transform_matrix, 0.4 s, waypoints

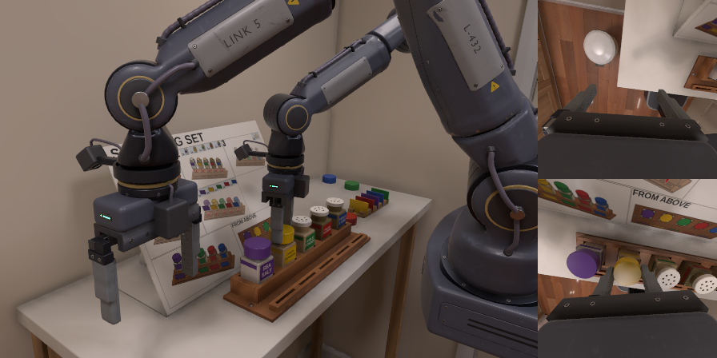R 422 178 100, 0 0 -100, 22 -98 0, 47. L 398 516 157, 0 0 -100, 0 -100 0, 110. Base. Camera 59 808 427, 51 -81 -29, -84 -54 3
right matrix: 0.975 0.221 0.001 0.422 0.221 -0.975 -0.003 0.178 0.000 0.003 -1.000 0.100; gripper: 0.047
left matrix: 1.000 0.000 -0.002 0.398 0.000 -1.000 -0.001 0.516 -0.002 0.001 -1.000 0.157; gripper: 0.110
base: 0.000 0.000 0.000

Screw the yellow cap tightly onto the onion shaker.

right matrix: 0.991 -0.135 -0.002 0.423 -0.135 -0.991 -0.004 0.178 -0.001 0.004 -1.000 0.099; gripper: 0.041
